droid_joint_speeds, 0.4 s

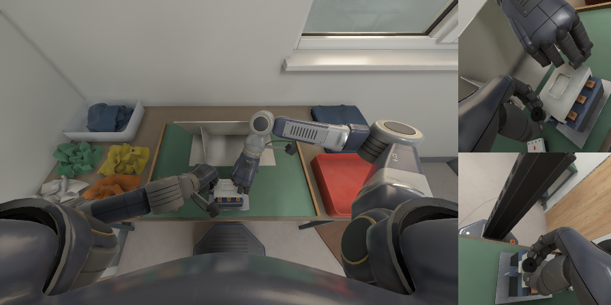R joints 32 74 -98 100 110 -84 -90, 295 -61 940, 0 0 -100, -91 42 0, 19, tips 15 29 124, 24 66 125, 6 61 126, -10 40 66, -21 39 59. L joints 64 46 -121 140 12 -82 49, 291 68 940, 0 -1 -100, -87 49 -1, 20, tips 14 -28 125, 24 -62 126, 7 -65 125, -10 -40 66, -21 -39 59. Torso joints 626. Base. Head 0 58. Camera 102 1 1472, 53 0 -85, 0 -100 0

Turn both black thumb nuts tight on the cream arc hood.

[0.68, -0.05, -0.20, 0.56, -0.47, 0.89, 1.40, 0.97, 0.002, 0.028, -0.008, 0.000, -0.015, -0.004, 0.000, -0.015, -0.004, 0.001, 0.000, -0.008, 0.002, 0.000, -0.008, -0.08, 1.08, 0.30, -0.37, 1.94, 1.43, -1.83, 0.97, 0.004, -0.027, -0.005, -0.002, 0.012, -0.002, 0.000, 0.011, -0.004, 0.000, 0.000, -0.011, -0.001, 0.000, -0.007, 0.002, 0.000, 0.000, 0.000, 0.00, 0.00]
